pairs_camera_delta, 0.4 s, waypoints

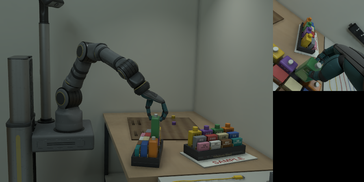R 75 103 1277, 0 97 23, 99 3 -13, 26, tips 13 19 105, 17 58 105, 3 58 105. Base. Camera 470, 2 -99 -16

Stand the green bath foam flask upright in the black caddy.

position x=-1 y=+30 z=+5 grip=-15 thumb thumb_x=+1 thumb_y=+13 thumb_z=-3 index index_x=+0 index_y=-8 index_z=-2 middle middle_x=+0 middle_y=-4 middle_z=-1 | base forward=+0 left=+0 turn_left=+0.0
